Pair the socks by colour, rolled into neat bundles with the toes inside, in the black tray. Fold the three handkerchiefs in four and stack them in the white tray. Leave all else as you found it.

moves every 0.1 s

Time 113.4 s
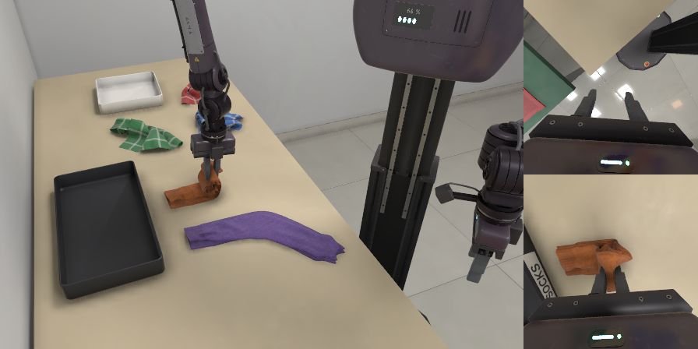C537 R464683499493600497593508535012e457539505 L597653391501600500539500592053e663601446

R492497497506499486500
R492497497506499485500
R491497497506499485500
R491498497506498485500
R491498496506498485500
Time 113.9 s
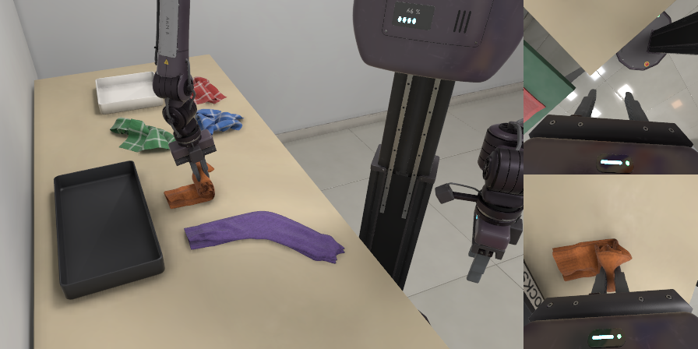C537 R459682497521597508591478536012e456540503 L597653391501600500539500592053e663601446

R491498496506499487500
R491499496505500488500
R491501497505500488500
R491502497505500488500
R491503497505500488500
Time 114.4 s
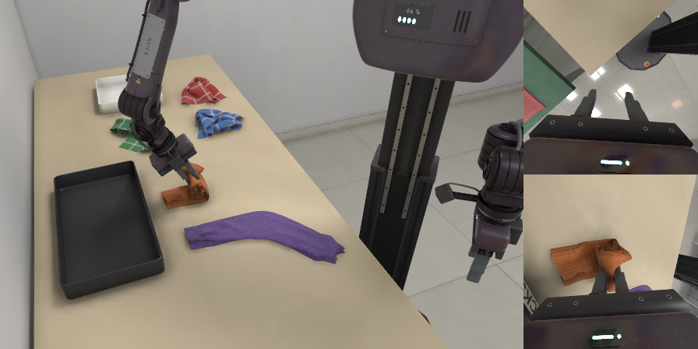C537 R453683495544588517582453533012e455552495 L597653391501600500539500592053e663601447

R491504497505500488500
R491505497505500489500
R491506498505500490500e516546450
R489506498504500491500e527551454
R486505494503500493497
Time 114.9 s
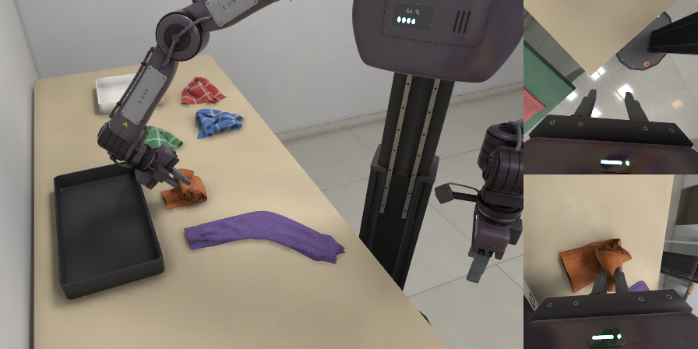C537 R447686493561575524570434528012e463577472 L597653391501600500539500592053e663601447

R494503494502499494507
R501500499
Re503504501
hold
hold
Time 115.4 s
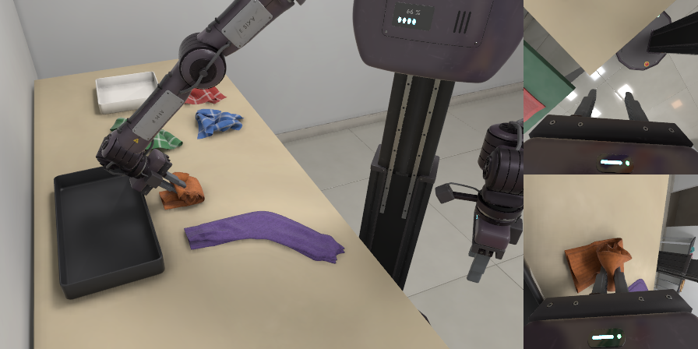C537 R445687492565571526566430527011e470586470 L597653391501600500539500592053e664601446

hold
hold
hold
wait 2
R502498501
hold
